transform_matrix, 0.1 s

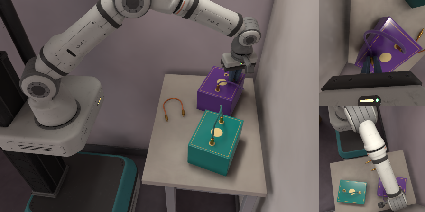R 684 213 812, -7 18 -98, -94 -35 0, 9. Camera 575 -630 1498, -15 69 -71, 99 15 -6
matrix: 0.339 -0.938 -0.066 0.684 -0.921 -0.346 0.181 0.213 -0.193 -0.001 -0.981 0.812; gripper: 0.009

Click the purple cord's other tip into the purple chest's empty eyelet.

matrix: 0.352 -0.935 -0.044 0.684 -0.920 -0.354 0.167 0.213 -0.172 -0.018 -0.985 0.812; gripper: 0.000
